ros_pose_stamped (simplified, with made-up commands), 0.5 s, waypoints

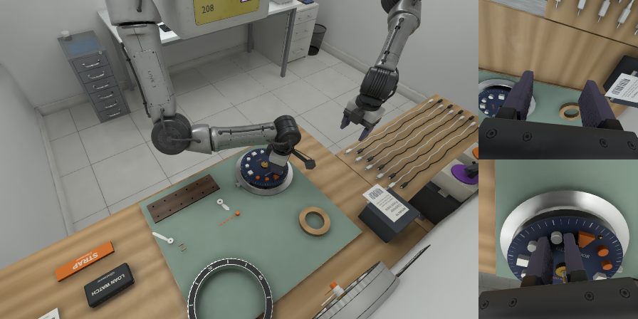R 367 18 64, -1 0 -100, 51 -86 -1, 18. L 450 248 191, 0 1 -100, 100 9 0, 60. Base. Camera 736 -409 756, -52 37 -77, 56 83 2
right_pose: {position: {x: 0.3668, y: 0.0176, z: 0.0636}, orientation: {x: -0.965, y: -0.262, z: 0.005, w: 0.001}}
right_gripper: {position: 0.0177}
left_pose: {position: {x: 0.4503, y: 0.2478, z: 0.1911}, orientation: {x: -0.676, y: -0.737, z: -0.001, w: 0.003}}
left_gripper: {position: 0.0600}
base: {forward: 0.0000, left: 0.0000, turn_left: 0.000}

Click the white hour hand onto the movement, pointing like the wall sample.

right_pose: {position: {x: 0.3604, y: -0.0594, z: 0.1030}, orientation: {x: -0.905, y: -0.426, z: 0.002, w: 0.001}}
right_gripper: {position: 0.0297}
left_pose: {position: {x: 0.4505, y: 0.2477, z: 0.1910}, orientation: {x: -0.676, y: -0.737, z: -0.001, w: 0.003}}
